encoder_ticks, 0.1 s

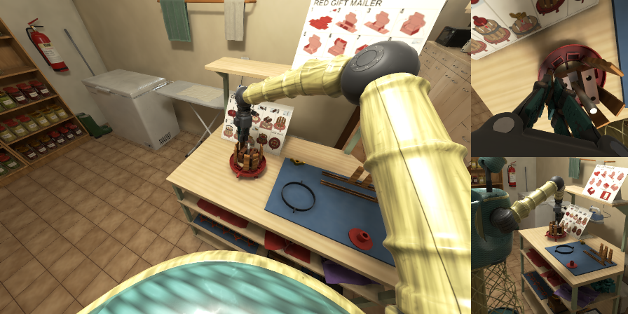R joints 115 -9 47 69 136 61 100, 810 232 169, 1 1 -100, -70 -71 -1, 7. Torso joints 709. Base. Camera 128 28 712, 68 25 -69, 34 -94 0
3362,1947,2580,2835,3593,2743,3190,7,709,0,0,2048

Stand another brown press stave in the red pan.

3357,1947,2578,2835,3590,2738,3191,0,709,0,0,2048
